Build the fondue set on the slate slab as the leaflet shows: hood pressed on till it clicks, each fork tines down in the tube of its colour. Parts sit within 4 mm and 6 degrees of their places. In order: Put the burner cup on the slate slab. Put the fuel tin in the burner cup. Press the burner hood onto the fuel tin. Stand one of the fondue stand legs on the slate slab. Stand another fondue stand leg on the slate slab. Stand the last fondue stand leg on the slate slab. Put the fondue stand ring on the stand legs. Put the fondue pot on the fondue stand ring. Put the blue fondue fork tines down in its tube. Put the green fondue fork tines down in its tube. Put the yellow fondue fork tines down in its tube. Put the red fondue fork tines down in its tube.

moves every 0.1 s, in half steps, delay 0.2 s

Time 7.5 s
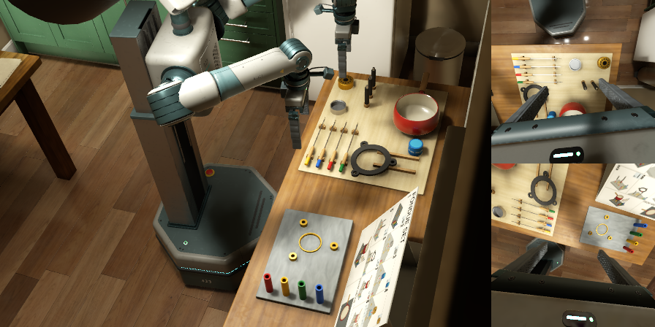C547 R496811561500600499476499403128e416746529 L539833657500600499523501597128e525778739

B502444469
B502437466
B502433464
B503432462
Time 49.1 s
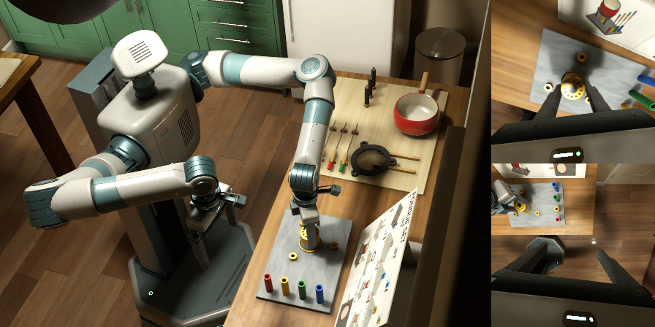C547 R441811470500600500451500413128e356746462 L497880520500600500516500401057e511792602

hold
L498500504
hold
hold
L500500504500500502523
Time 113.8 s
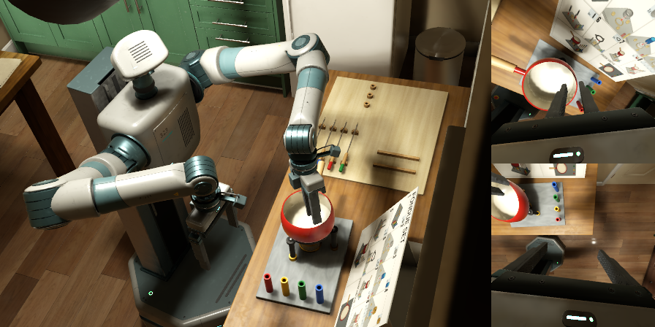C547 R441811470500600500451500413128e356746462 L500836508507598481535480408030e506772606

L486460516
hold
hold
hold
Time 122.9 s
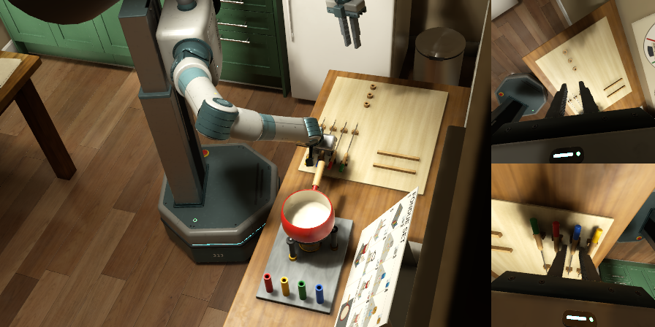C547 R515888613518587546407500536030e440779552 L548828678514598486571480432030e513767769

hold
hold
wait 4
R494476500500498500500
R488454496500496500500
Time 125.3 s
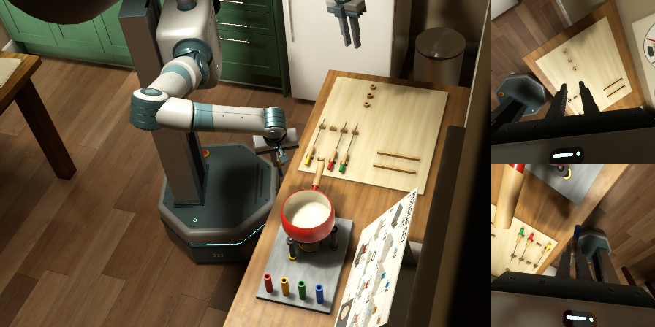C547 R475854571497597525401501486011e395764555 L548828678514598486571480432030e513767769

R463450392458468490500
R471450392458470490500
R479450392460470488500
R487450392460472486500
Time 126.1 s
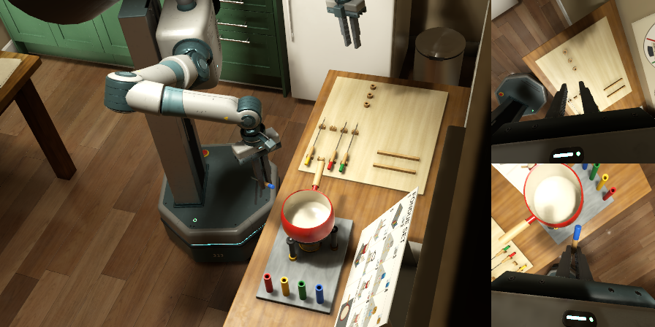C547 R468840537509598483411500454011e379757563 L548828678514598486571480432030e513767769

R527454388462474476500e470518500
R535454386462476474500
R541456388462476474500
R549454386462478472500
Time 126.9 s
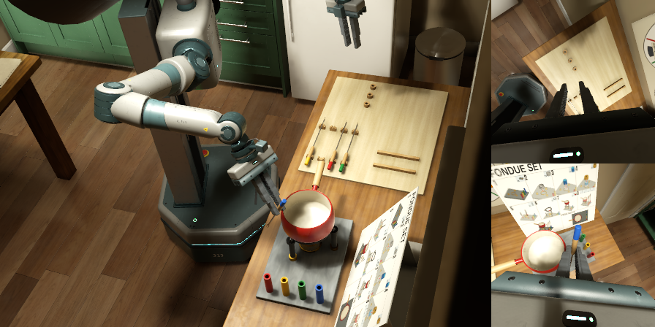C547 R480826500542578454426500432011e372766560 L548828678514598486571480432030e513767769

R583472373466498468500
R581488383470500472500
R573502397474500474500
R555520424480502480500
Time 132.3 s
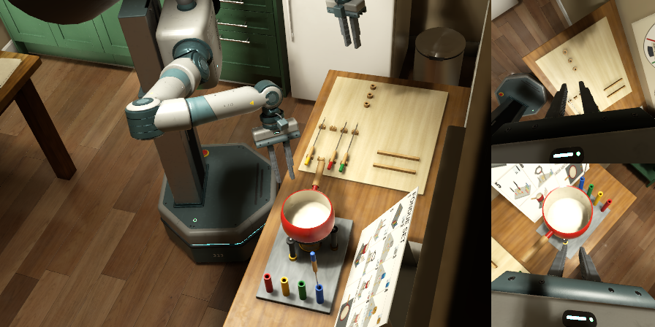C547 R484843550507594467402500481030e400774550 L548828678514598486571480432030e513767769

R571546623542532500500
R581548621544532498500
R591552619544534496500
R601554615544534494500
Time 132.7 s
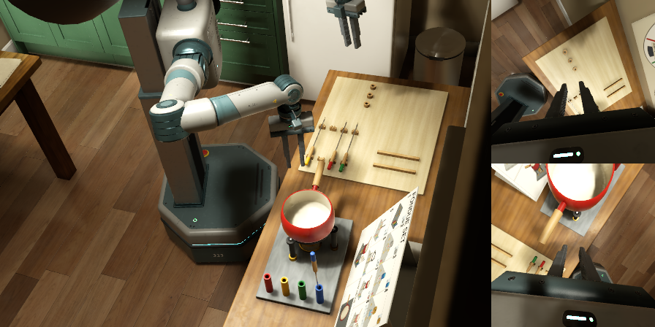C547 R494851570500599488400500498030e416772550 L548828678514598486571480432030e513767769

R607558611544532492500
R613562605542532490500
R615568599540530490500
R615572591536530488500
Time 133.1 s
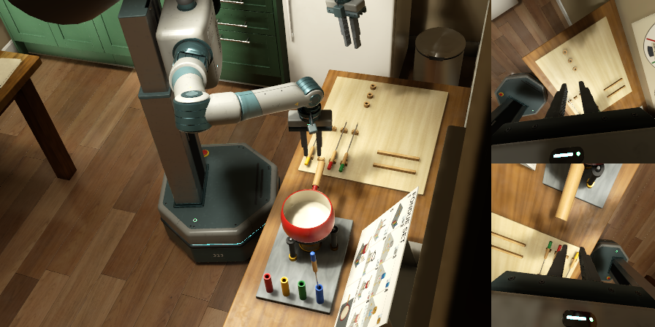C547 R509859587501600510401500515030e432771553 L548828678514598486571480432030e513767769

R605578579532526488500
R591580565528524488500
R568574547522518490500
R544564528516514492500
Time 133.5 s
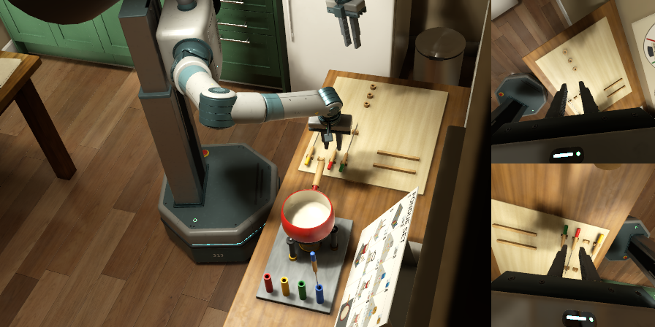C547 R526871601508596527404499529030e447775556 L548828678514598486571480432030e513767769

R524544516
hold
hold
hold
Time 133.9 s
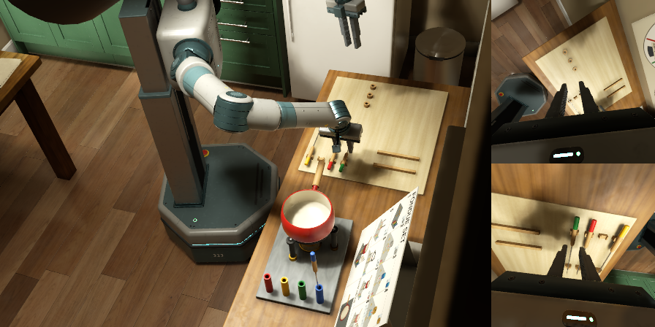C547 R533881606513593534407500536030e452780557 L548828678514598486571480432030e513767769

hold
R500512500
R500526500
R500536500
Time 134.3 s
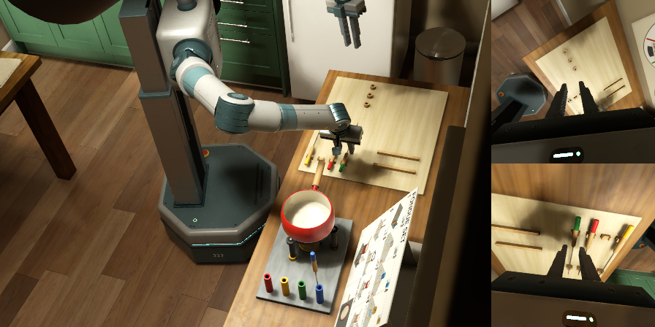C547 R534882606514593535407500536030e452780557 L548828678514598486571480432030e513767769

R498536500
R498530500
R498522502
R498514502
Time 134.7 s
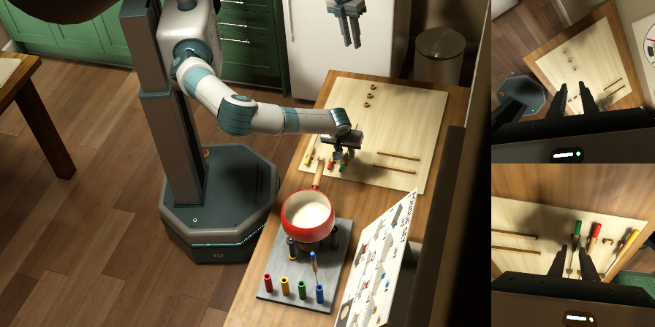C547 R534887605514593535407500536030e454782557 L548828678514598486571480432030e513767769

hold
hold
R498498502500500500470
hold
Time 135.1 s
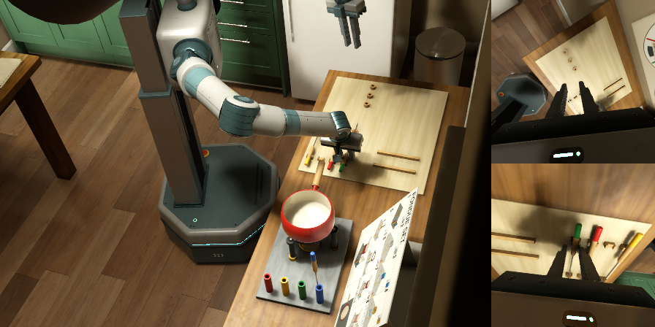C547 R534889605514593535407500536030e455783557 L548828678514598486571480432030e513767769

hold
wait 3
R494474500498500500500
R486452496496498500500
R460430484490492502500
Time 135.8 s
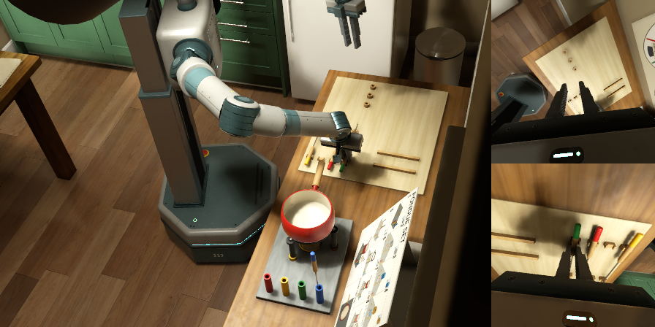C547 R534889606514593535407500536011e455783557 L548828678514598486571480432030e513767769

R432420467484488506500
R404416453478482508500
R387416443472480510500e410464481
R379418435468476510500
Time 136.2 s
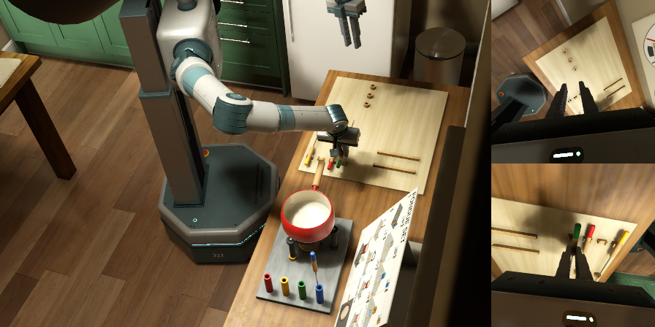C547 R528880602512595530406501533011e446777555 L548828678514598486571480432030e513767769

R375422429464476512500
R377424423462474510500
R379424419458472510500
R383424413458470508500
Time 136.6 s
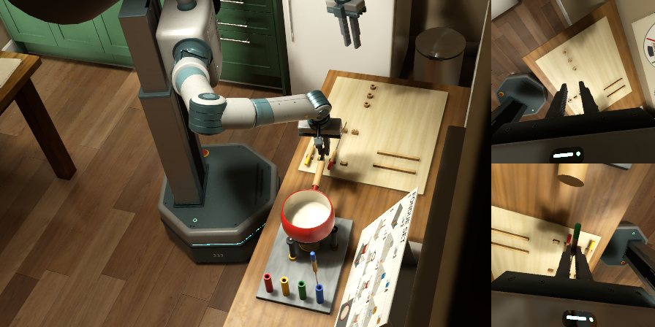C547 R510867592505599516402502521011e429773551 L548828678514598486571480432030e513767769

R387424407456470508500
R395424401456470506500
R403424397454470504500
R413424391454470502500
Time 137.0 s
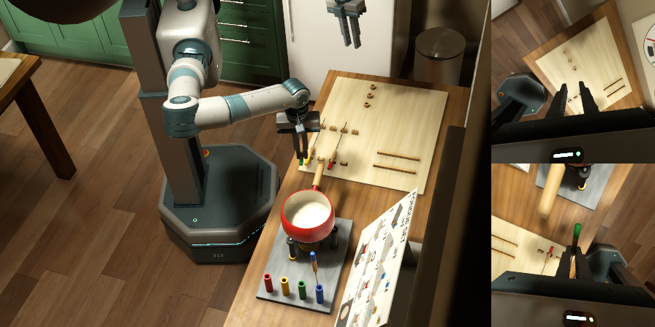C547 R492856579502600495400502505011e412773550 L548828678514598486571480432030e513767769

R421424387454470500500
R431426381454470498500
R439426377454470496500
R451428374456470494500
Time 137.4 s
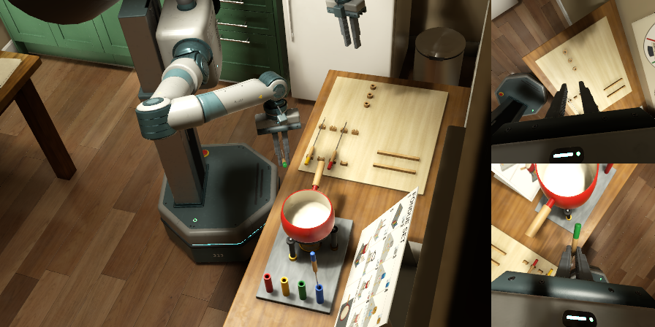C547 R480845562505596472401501488011e395770552 L548828678514598486571480432030e513767769

R463428368456470492500
R475430364456470490500
R485432360456470488500
R497434356458470484500
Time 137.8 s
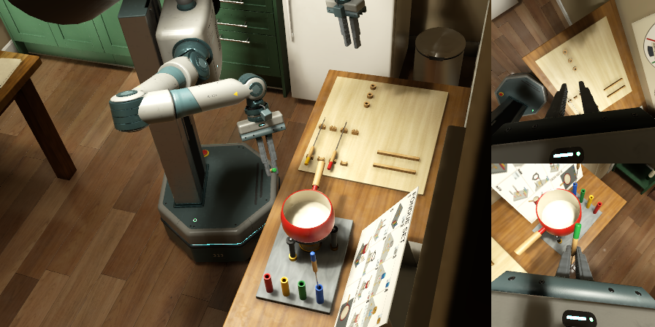C547 R473834542515587453404501472011e378767558 L548828678514598486571480432030e513767769

R509438352458470482500
R521442350460470482500
R529448348460472480500
R539456348462472480500
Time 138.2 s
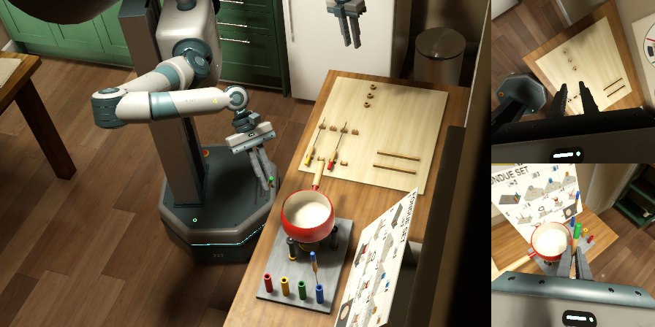C547 R473825520531573439410501456011e366769561 L548828678514598486571480432030e513767769

R545464348464472480500
R551476350466474480500
R553492356470476480500
R551516372474478480500
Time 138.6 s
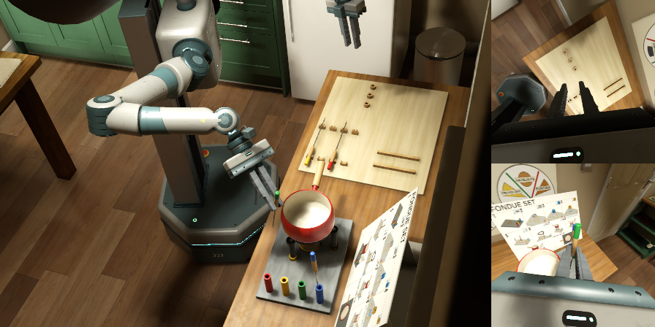C547 R479818496547557433418501443011e364777559 L548828678514598486571480432030e513767769

R545538394478482482500
R531550430482486486500
R518552462486490490500
R508536484
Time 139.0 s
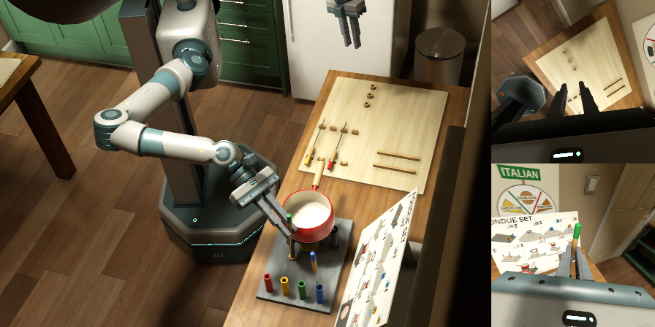C547 R487821476560543433425501434011e368787553 L548828678514598486571480432030e513767769

hold
hold
R500500502
hold
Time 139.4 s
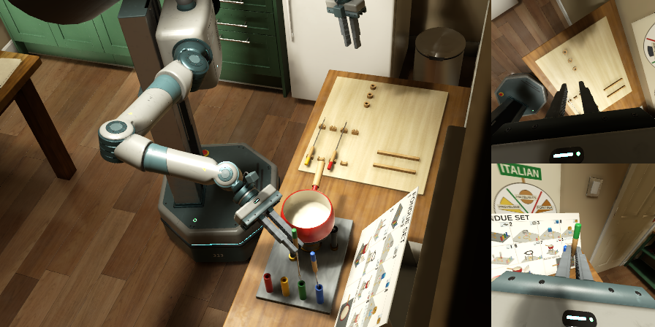C547 R489827473564537433427500431011e368791552 L548828678514598486571480432030e513767769

hold
R498506502
R496514502
R498522502
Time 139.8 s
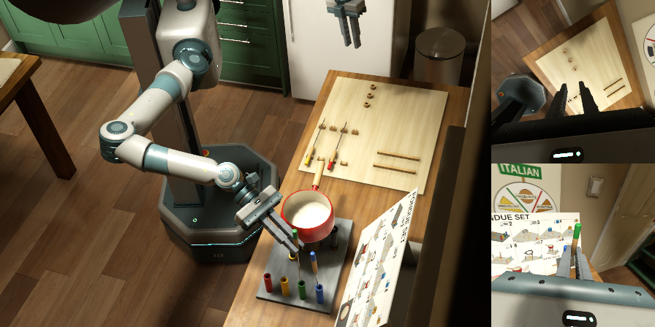C547 R489828473564537433427500431011e369792552 L548828678514598486571480432030e513767769

R498528502
R498540502
R498556502
R498572502
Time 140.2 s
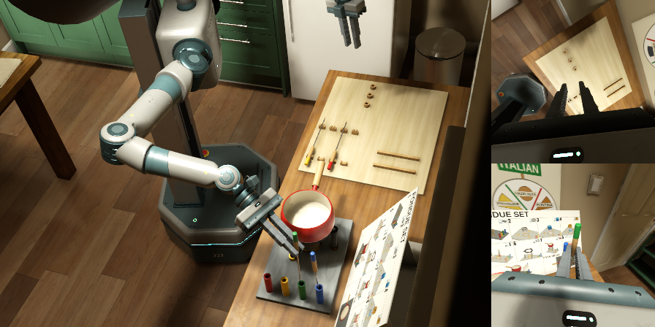C547 R489832473564537433428500431011e369794551 L548828678514598486571480432030e513767769

R498582502
R498574502
R498560502
R498536502
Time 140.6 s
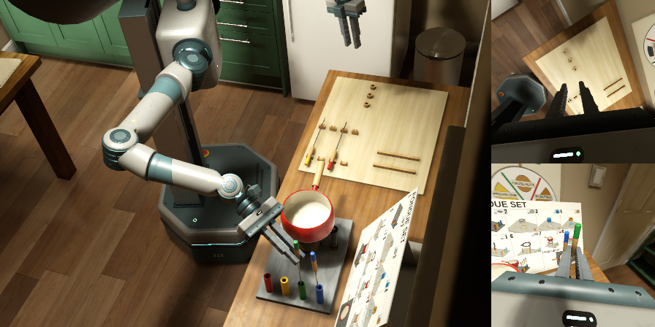C547 R489843473564537433428500431011e369800550 L548828678514598486571480432030e513767769

hold
hold
hold
hold
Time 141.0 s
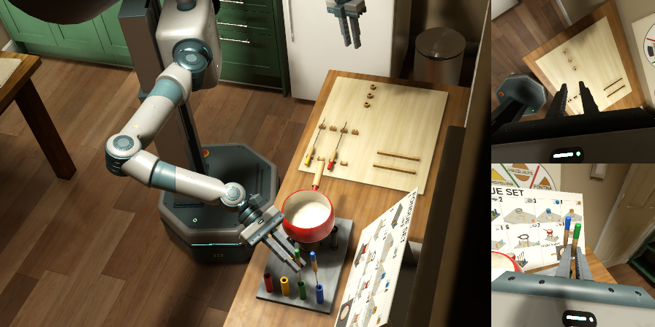C547 R489849473564537433427500431011e370803550 L548828678514598486571480432030e513767769

R498496502500500500537
hold
hold
hold
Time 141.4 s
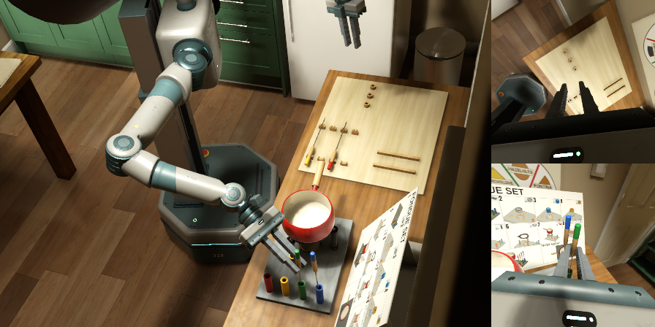C547 R489849473564538433427500431047e370803550 L548828678514598486571480432030e513767769

hold
hold
hold
hold
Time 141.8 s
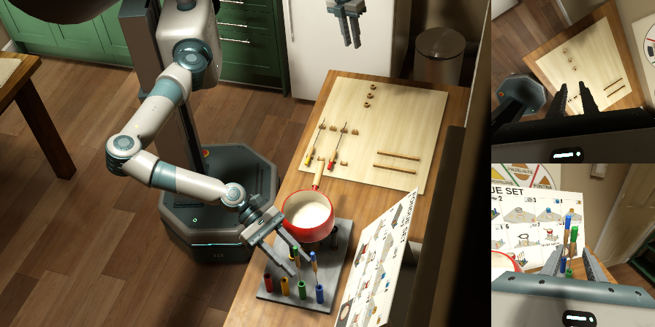C547 R489849473564538433427500431048e370803550 L548828678514598486571480432030e513767769

hold
hold
hold
R486480518
R470462534502502502500
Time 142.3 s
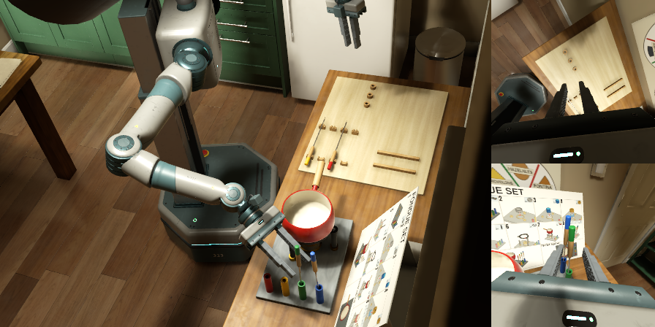C547 R489849473564538433427500431048e370803550 L548828678514598486571480432030e513767769

R449442562508508508500
R437434583516514514500
R437438609526518520500
R441450627532522524482
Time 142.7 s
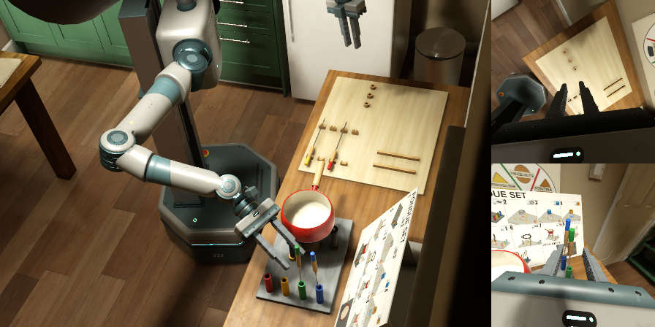C547 R483843479560542432425500434048e364796553 L548828678514598486571480432030e513767769

R449464638536524526500
R455476640538524528500
R463488640540524526500
R469494638540524526500
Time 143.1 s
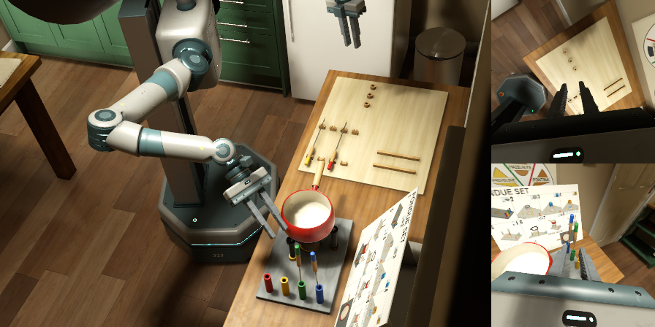C547 R475836499545560434417501444030e362782558 L548828678514598486571480432030e513767769

R477500636542526524500
R483504632542526522500
R489508630544526520500
R495512628544526518500
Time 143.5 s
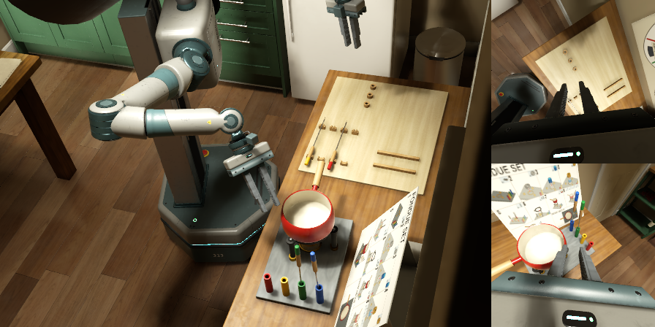C547 R471836519528578444410500456030e367775558 L548828678514598486571480432030e513767769

R499514626544526516500
R505516624546526516500e578524465
R509518622546526514500e578534463
R515520622546526512500
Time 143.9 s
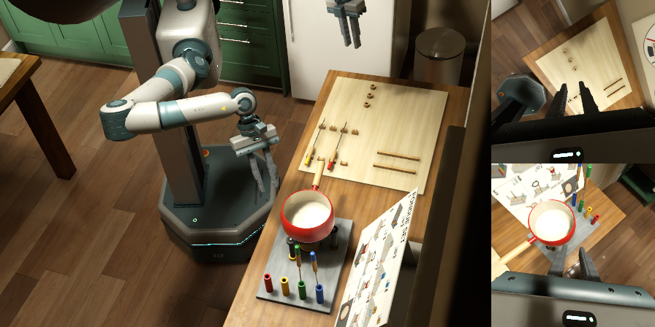C547 R471838539513591460405500469030e377775554 L548828678514598486571480432030e513767769

R519522620546526510500
R523524618546526508500
R529524616548526506500
R533526616548526504500
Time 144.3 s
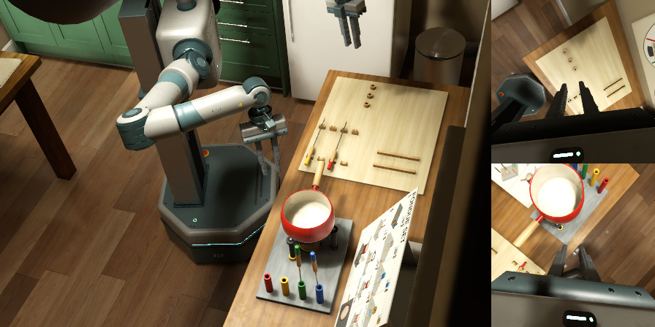C547 R474841557503598482402500482030e389781549 L548828678514598486571480432030e513767769

R537528614548526504500
R541532614548526502500
R545534612546526500500
R549538612546526498500
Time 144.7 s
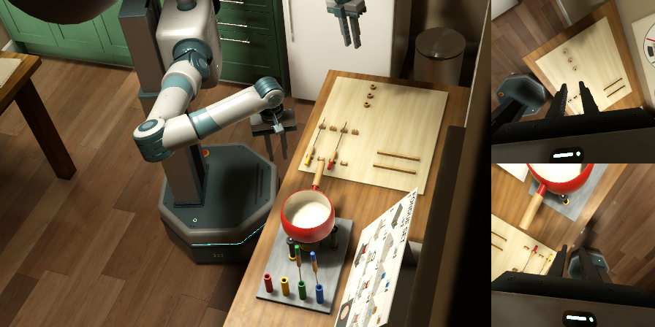C547 R480846575500600507400500497030e399790545 L548828678514598486571480432030e513767769

R553540610546526496500
R557544609546526494500
R563550609546528492500
R567558607546526492500
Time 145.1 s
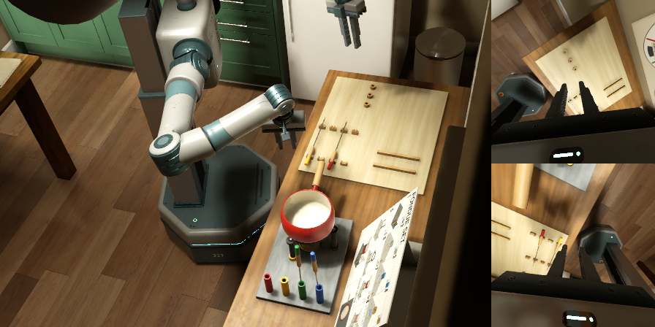C547 R488852592504595531401500511030e407803542 L548828678514598486571480432030e513767769

R569572605546526490500
R569582599546526488500
R561592585540524488500
R549594566534522488500
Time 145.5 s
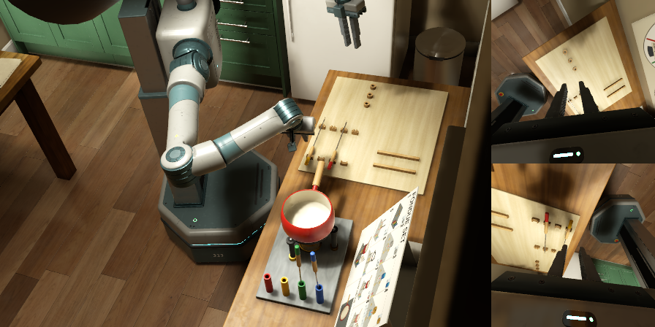C547 R499863608513584552403500525030e411813542 L548828678514598486571480432030e513767769

R532586544526516488500
R518572524518512490500
R508546512510508494500
R502524504
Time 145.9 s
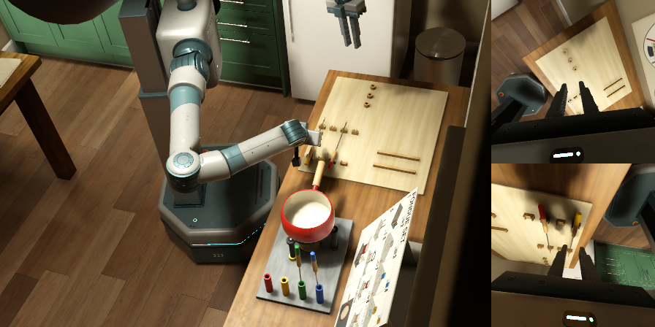C547 R505877616523574564406500534030e411817542 L548828678514598486571480432030e513767769

hold
hold
hold
hold
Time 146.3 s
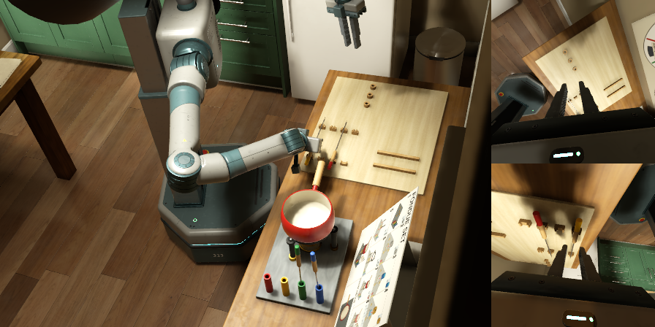C547 R506880617525572565407500536030e411817542 L548828678514598486571480432030e513767769

R498512502
R498524502
R498536502
R498536500
R498532500
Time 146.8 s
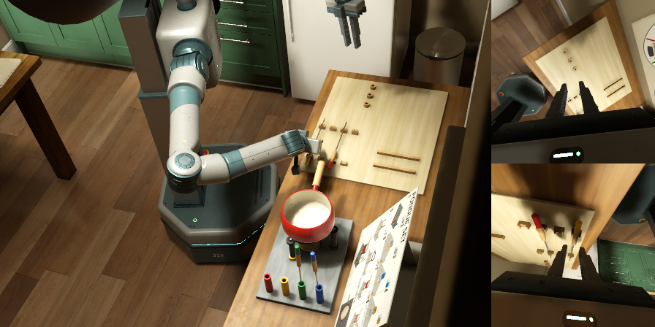C547 R506883617525572565407500536030e411819542 L548828678514598486571480432030e513767769

R498524500
hold
hold
R498500502
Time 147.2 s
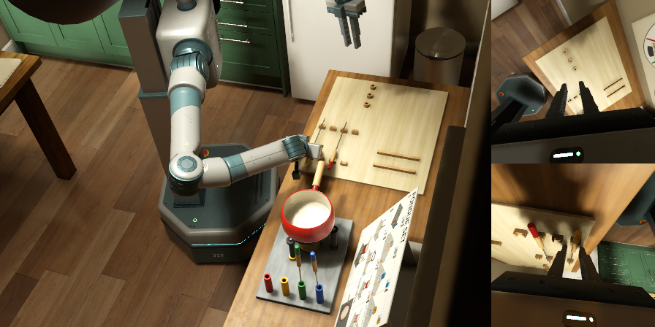C547 R506888617525572565407500536030e412822542 L548828678514598486571480432030e513767769

R498498502500500498470
hold
hold
R498498502500500500500
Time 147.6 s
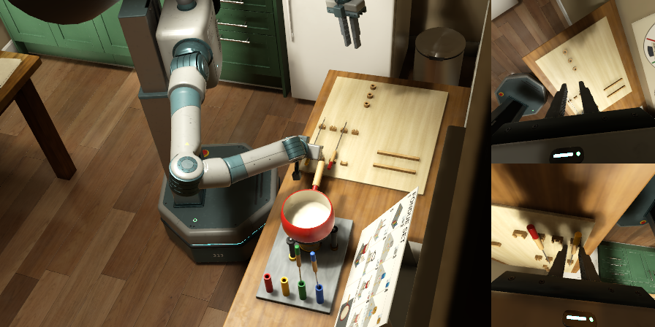C547 R506888617525572565407500536011e412821542 L548828678514598486571480432030e513767769

hold
hold
hold
R496474498498498500500
R490450490496496502500
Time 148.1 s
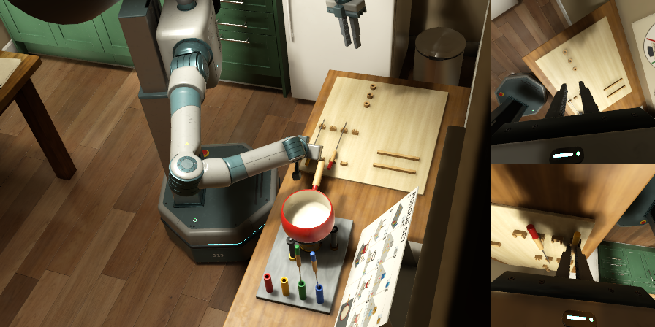C547 R506888617525572565407500536011e412821542 L548828678514598486571480432030e513767769

R476426466488490504500
R459416442480486506500
R445412415472480508500
R437412397466476510500e470392508
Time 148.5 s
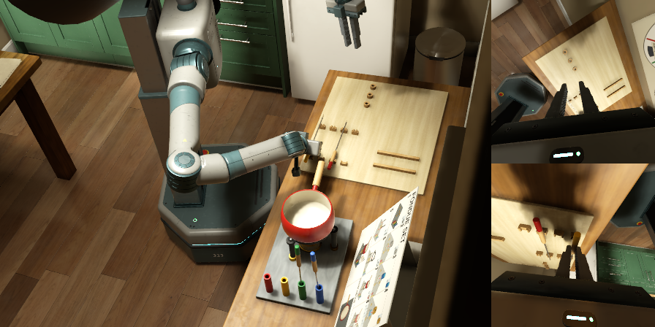C547 R503880613522575562405501533011e410813542 L548828678514598486571480432030e513767769

R433416385462472510500
R433422381460470510500
R435426379458468510500
R439430381458468508500
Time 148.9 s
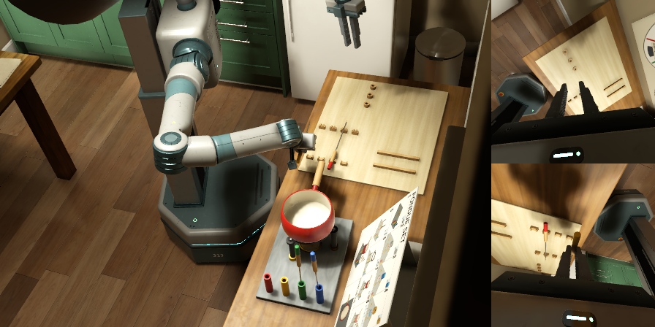C547 R494867596511587549402501519011e405794543 L548828678514598486571480432030e513767769

R445434381456468506500
R449438382456470504500
R453440382456470502500
R457442384456470500500
